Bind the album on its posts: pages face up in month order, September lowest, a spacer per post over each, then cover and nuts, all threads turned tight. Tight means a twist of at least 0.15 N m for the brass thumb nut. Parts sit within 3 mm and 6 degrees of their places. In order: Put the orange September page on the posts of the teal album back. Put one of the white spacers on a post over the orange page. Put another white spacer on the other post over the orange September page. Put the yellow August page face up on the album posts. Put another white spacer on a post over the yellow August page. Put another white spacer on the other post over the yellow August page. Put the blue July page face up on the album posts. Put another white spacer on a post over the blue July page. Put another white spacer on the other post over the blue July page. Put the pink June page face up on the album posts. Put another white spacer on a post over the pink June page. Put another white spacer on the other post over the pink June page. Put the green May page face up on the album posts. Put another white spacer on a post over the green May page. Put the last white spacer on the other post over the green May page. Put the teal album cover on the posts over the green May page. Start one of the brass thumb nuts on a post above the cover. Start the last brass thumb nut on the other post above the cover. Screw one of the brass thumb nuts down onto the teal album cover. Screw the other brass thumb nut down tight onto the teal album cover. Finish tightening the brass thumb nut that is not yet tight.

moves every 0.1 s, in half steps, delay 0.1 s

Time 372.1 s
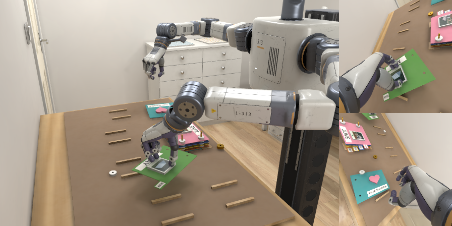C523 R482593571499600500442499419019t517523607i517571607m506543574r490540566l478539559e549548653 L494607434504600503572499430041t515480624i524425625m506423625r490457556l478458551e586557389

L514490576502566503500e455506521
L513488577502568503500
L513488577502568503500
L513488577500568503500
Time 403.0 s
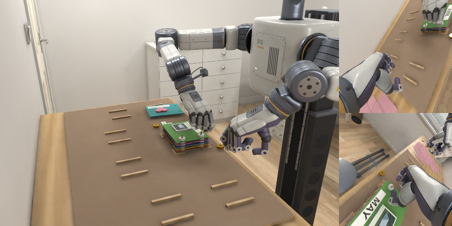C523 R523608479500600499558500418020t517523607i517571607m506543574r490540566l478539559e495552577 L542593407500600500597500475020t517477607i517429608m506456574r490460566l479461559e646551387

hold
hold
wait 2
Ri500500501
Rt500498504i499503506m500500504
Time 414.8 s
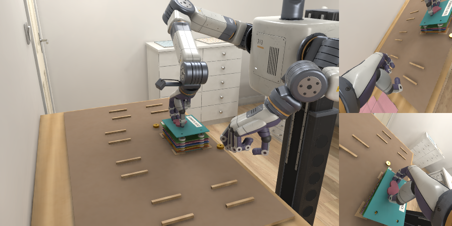C523 R505609493502600501466500594045t514514625i524574625m506572625r490543555l478541551e507522540 L542593407500600500597500475020t517477607i517429608m506456574r490460566l479461559e646551387

hold
hold
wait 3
R500504500t502511499i499495499
R500510500
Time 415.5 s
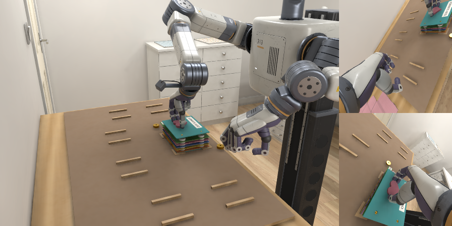C523 R505609493502600501466500594045t514513625i524574625m506572625r490543555l478541551e506523540 L542593407500600500597500475020t517477607i517429608m506456574r490460566l479461559e646551387

R500512500e504500492
R500508500501502502500
R500504500
Rt501508499i500497499m500495498
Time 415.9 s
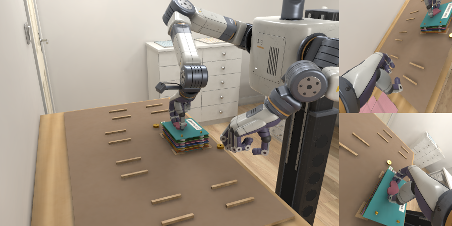C523 R505611493501600501467500594045t515513625i523574625m506572625r490543555l478541551e507523539 L542593407500600500597500475020t517477607i517429608m506456574r490460566l479461559e646551387

Rt500503500i500499500m500498500
Rt500499500i500501500m500501500
Rt500497500i500503500m500503500
Rt500495500i500505500m500505500
Rt500492500i500509500m500511500r500498504l500500503
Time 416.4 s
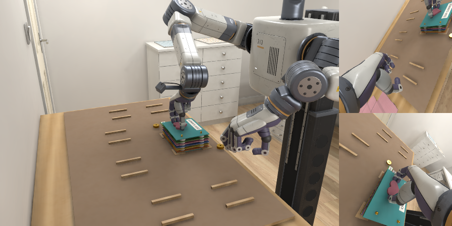C523 R505611493501600501467500594052t515510624i524578625m506577625r490543556l478541551e507523539 L542593407500600500597500475020t517477607i517429608m506456574r490460566l479461559e646551387

Ri500507500l500499503
Rt501494500m500506500r500498507l501498506
Rr500500504l500499503
Rr500500502
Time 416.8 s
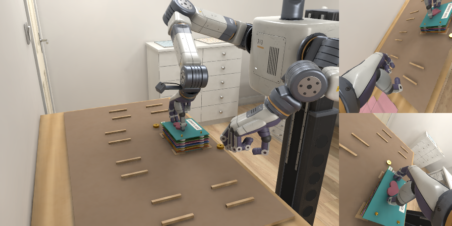C523 R505611494501600501467500594063t515506624i524584625m506584625r490541562l479540556e507523539 L542593407500600500597500475020t517477607i517429608m506456574r490460566l479461559e646551387

Rr500500502l500500502
hold
Rr500500502
R499500498t500505500i500494500m500494500r500499503l501499502
R500478497500496500500t500512500i500489500m500488500r500499502e498496507
R502454499500494500500t500512500i500490500
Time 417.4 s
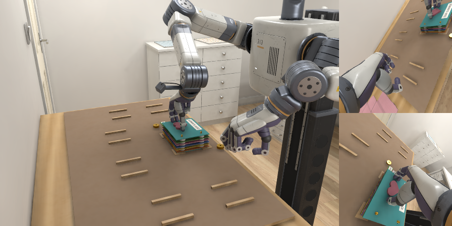C523 R505608493502600501466500594049t515512625i524576625m506576626r490540566l479539559e507522539 L542593407500600500597500475020t517477607i517429608m506456574r490460566l479461559e646551387

R506440498500484500500t500511500i500495500m500494500
R512440496500474500500t500501500
R517460492500458500500t500505499i500496499m500496499r500500498l500501498
R521482488500446500500t500500499i500499500m500499500r499500500l500501500
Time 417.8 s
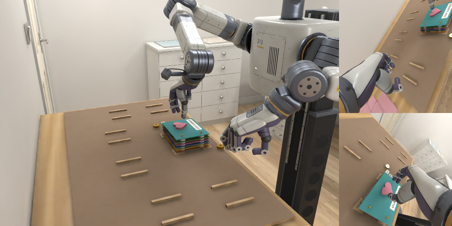C523 R507598492501600501449500586039t515518624i524573625m506572625r490540566l479539559e508515542 L542593407500600500597500475020t517477607i517429608m506456574r490460566l479461559e646551387

R524500488500440500500t500505499i500498500m500498499r500500499
R524506488499436498500t500501500i500501500m500502500r500500501l500500501e496498511
R526510487499434498500t500501501i500501500
R526510487497436500500
